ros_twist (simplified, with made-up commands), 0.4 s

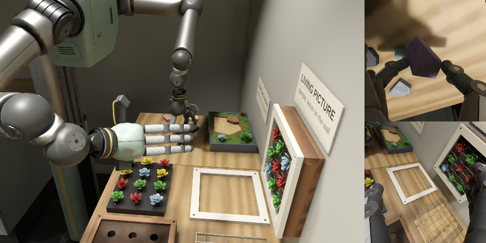R 463 -472 355, 56 74 -36, 81 -41 42, 126, tips 0 -75 145, 23 74 147, 0 74 147, -23 74 147. L 414 23 88, 2 1 -100, -47 -88 -2, 46, tips 0 33 145, 23 -86 141, 0 -31 146, -23 -86 141. Base. Camera 600 -1016 721, -14 86 -49, 98 17 1

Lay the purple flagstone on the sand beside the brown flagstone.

right_twist: {linear: {x: 0.000, y: 0.000, z: 0.000}, angular: {x: 0.00, y: 0.00, z: 0.00}}
right_gripper: {position: 0.126}
right_thumb: {thumb_x: 0.000, thumb_y: 0.000, thumb_z: 0.000}
right_index: {index_x: 0.000, index_y: 0.000, index_z: 0.000}
right_middle: {middle_x: 0.000, middle_y: 0.000, middle_z: 0.000}
right_ring: {ring_x: 0.000, ring_y: 0.000, ring_z: 0.000}
left_twist: {linear: {x: 0.223, y: 0.119, z: 0.026}, angular: {x: -0.02, y: -0.01, z: 1.35}}
left_gripper: {position: 0.031}
left_thumb: {thumb_x: 0.000, thumb_y: 0.000, thumb_z: 0.000}
left_index: {index_x: 0.000, index_y: 0.003, index_z: 0.001}
left_middle: {middle_x: 0.000, middle_y: 0.000, middle_z: 0.000}
left_ring: {ring_x: 0.000, ring_y: 0.003, ring_z: 0.001}
cmd_vel: {linear: {x: 0.000, y: 0.000}, angular: {z: 0.000}}
